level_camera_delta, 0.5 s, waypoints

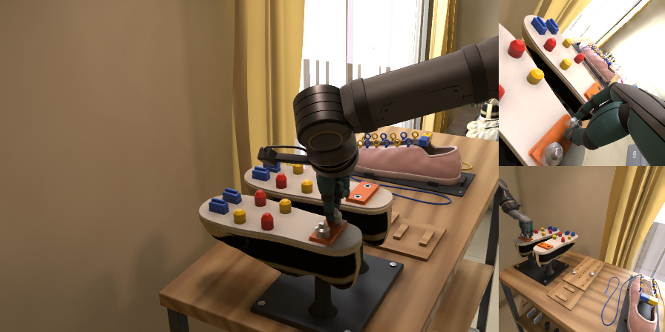R 101 429 751, -1 100 0, 40 0 92, 7, tips 15 25 105, 15 53 105, 5 37 53. Base. Camera 612, -2 42 91, 100 6 0

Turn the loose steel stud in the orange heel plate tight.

R501499500501449500506t501496500i501505500m500500500 B500500500
